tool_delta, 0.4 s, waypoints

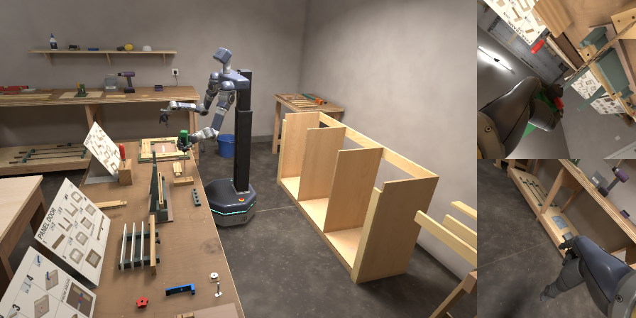R -668 884 2613, -10 100 0, -74 -7 67, 72, tips 15 -12 123, 15 105 124, 6 43 74, -10 40 66, -21 39 60. L -307 678 1582, -5 -2 -100, 99 -10 -4, 0, tips 17 -37 119, 21 -50 122, 5 -43 120, -12 -46 120, -29 -55 110. Base. Camera 924, 1 42 91, 100 -3 0

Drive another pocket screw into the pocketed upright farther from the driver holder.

R500500500500500500501t500500500i499500500m500500500r500500500l501499499 L510499500500501500500t499477490i499516493m500500500r500501500l501504499 B500500500
